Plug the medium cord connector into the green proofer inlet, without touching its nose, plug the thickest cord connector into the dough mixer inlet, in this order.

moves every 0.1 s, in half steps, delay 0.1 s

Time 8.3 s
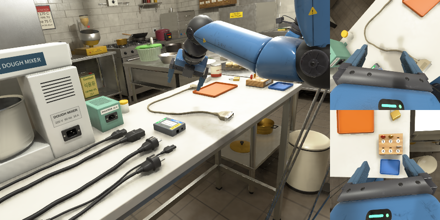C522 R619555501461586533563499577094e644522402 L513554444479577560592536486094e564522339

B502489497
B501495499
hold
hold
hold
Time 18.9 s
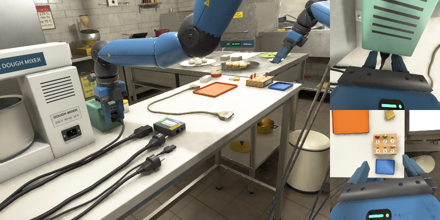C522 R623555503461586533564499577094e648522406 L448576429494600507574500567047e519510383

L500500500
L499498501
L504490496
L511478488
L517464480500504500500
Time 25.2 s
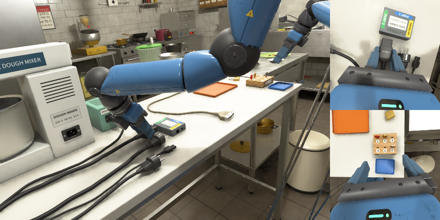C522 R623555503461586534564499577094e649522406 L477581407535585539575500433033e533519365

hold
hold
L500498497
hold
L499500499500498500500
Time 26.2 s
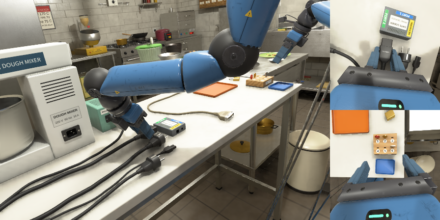C522 R623555503461586533564499577094e648522406 L477582407534585539575500434033e533519365

L496480496486504514500
L493472496482506522500
L490466496478506526500
L490464496475508526500
L490462496475508526500
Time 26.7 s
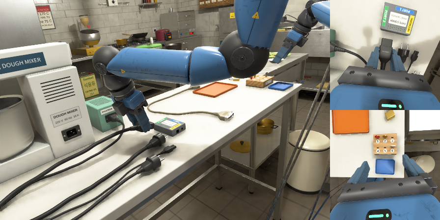C522 R623555503461586534564499577094e648522406 L475575406519595523571502430033e538521365

L489460495474506527500
L489462495474506527500
L489462495474504527500
L487466493474498525500
L484470493474492525500
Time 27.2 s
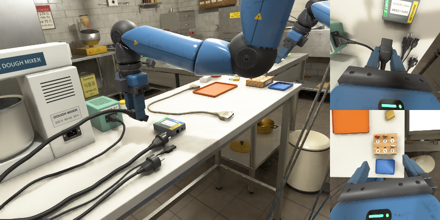C522 R623555503461586534564499577094e648522406 L472564405495600499567502426033e543521367

L483472492475486523500
L481474490475482523500
L481476490475480523500
L481476490475478523500
L481476488478478520500
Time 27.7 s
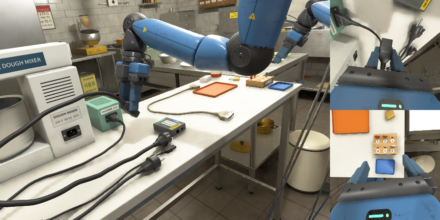C522 R623555503461586534564499577094e649522406 L467557402476593473578502437033e543521370

L481480482482478519500
L474488472493476516500
L467496462503474511500
L461502454513474507500
L460508453521476507500
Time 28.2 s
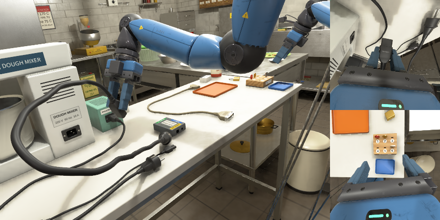C522 R623555503461586533564499577094e648522406 L459554395472588462590510457033e540520372

L464510462527480507500
L471514472530486504500
L476516482533492504500
L477516489535496504500
L479516493535494504500
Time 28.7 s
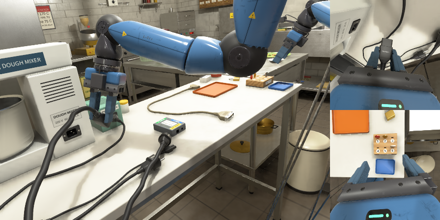C522 R623555503461586533564499577094e648522406 L450558387473595485594523475033e538520367

L480516495533490504500
L480516498530486501500
L483514500527480498500
L483512503524474498500
L482512505524472498500
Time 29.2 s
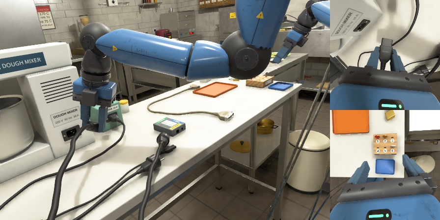C522 R623555503461586534564499577094e648522406 L445563386472595510596529497033e538521363

L483512503524472495500
L483512503524472495500
L482512502523472497500
L483512503524472495500
L483512503525472497500
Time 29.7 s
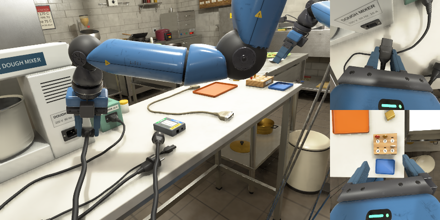C522 R623555503461586533564499577094e648522406 L439567387471592525593522530033e536520361

L482510502524472498500
L482510502523470497500
L480510503524470495500
L483510503523474497500
L484508502520478497500
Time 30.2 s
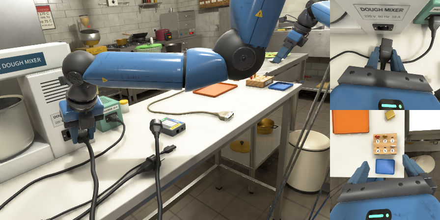C522 R623555503461586533564499577094e648522406 L434570388465586538581508558033e534520360

L490506502514482497500
L494502500508488500500
L497502500
L500500500501498499500
L500498500
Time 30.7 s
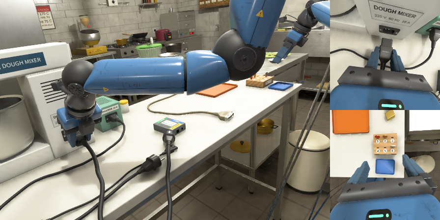C522 R623555503461586534564499577094e648522406 L432572388462582542575501567033e534520359

hold
hold
hold
L492498511
L483498523
L481500523
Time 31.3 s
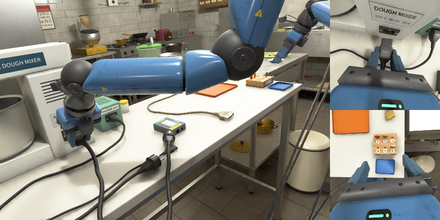C522 R623555503461586534564499577094e648522406 L431572389462583542574500567033e533519360

L485500519
L489498514
L492498509
L494498506
L497498503
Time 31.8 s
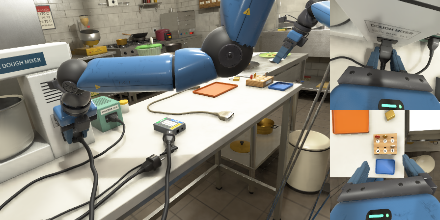C522 R623555503461586534564499577094e648522406 L427572394463583542574500567033e529518361

hold
hold
L492498509
L486498514
L482498522
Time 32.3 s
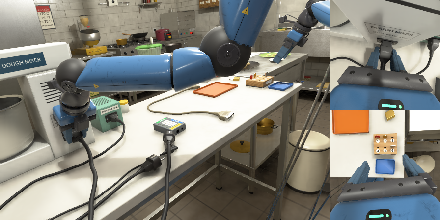C522 R623555503461586534564499577094e648522406 L427572394463583542574500567033e528518361

L478498526
L475498529
L469500532
L469500532
hold
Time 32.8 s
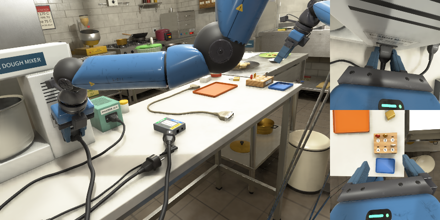C522 R623555502461586534564499577094e649522406 L425572396464584541574499567033e524516362

L485498516
L493498507503500506500
L501498499
L508498494
L508498494
